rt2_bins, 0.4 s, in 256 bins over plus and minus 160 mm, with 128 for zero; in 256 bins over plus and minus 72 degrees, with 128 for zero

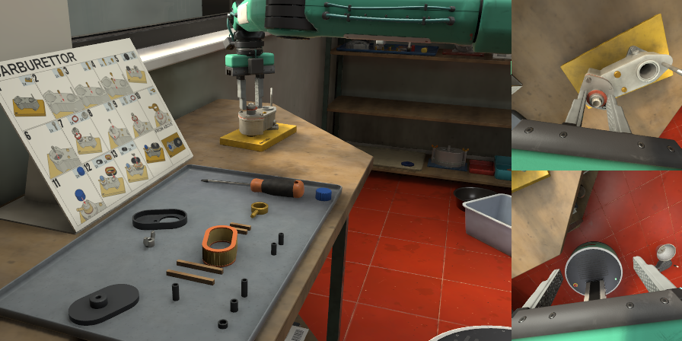R 487 -118 259, 0 0 -100, 0 -100 0, 110. L 728 138 101, -6 3 -100, -48 -88 0, 31. Base. Camera -62 1171 404, 56 -75 -34, -80 -60 1

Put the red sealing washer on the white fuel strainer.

0 128 128 128 128 128 128 0 128 128 121 128 128 128 189 128 128 128
